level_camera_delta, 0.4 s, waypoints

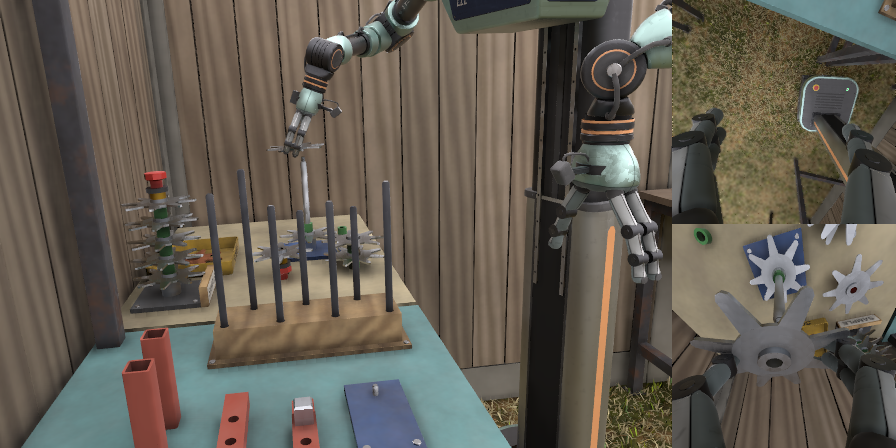R -111 143 1322, -37 93 1, -7 -2 -100, 85, tips 0 -55 146, 12 45 147, -12 50 146. L 337 233 667, 0 100 0, -36 0 93, 126, tips 0 75 145, 12 -74 147, -12 -74 147. Base. Camera 422, -1 25 97, 100 5 0

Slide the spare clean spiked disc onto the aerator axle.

R517507491499500500485t500529498i500482499m500474498 L500500500 B500500500
